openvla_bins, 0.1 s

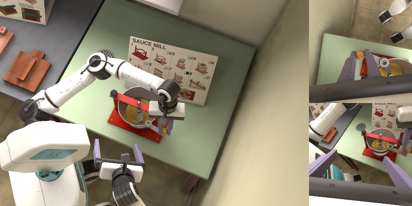R -132 150 1283, -19 -44 88, 95 16 29, 128. L 39 110 1452, -4 59 81, -100 -7 0, 24. Base. Camera 1651, 2 -35 -94

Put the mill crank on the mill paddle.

128 128 128 128 128 128 255 122 127 125 128 134 141 1 128 128 128
